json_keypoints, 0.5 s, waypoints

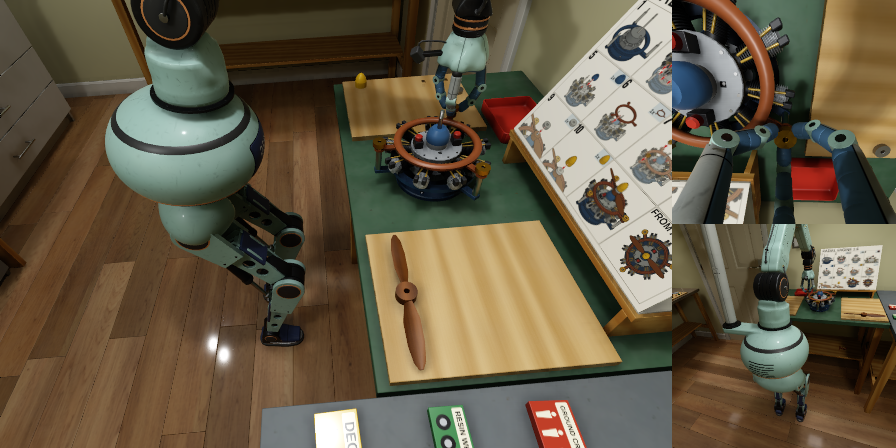R 483 -64 907, -1 0 -100, 47 88 0, 18, tips 0 -15 145, 15 10 145, -16 9 145. Base. Camera 204 -758 1342, 2 67 -74, 100 -8 -4
{"arm": {"points": [483.3, -64.2, 1026.8, 473.5, -81.0, 906.9, 491.5, -47.3, 906.8], "thumb": [0.0, -15.3, 144.9], "index": [15.1, 9.8, 145.4], "middle": [-15.6, 9.0, 145.1]}, "base": [0.0, 0.0, 0.000]}

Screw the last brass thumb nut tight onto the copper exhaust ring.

{"arm": {"points": [480.6, -63.7, 1025.7, 461.5, -63.2, 905.9, 498.0, -64.2, 905.6], "thumb": [0.0, 10.5, 128.7], "index": [-17.9, -10.7, 118.1], "middle": [15.7, -10.2, 120.6]}, "base": [-0.2, 0.0, 0.000]}
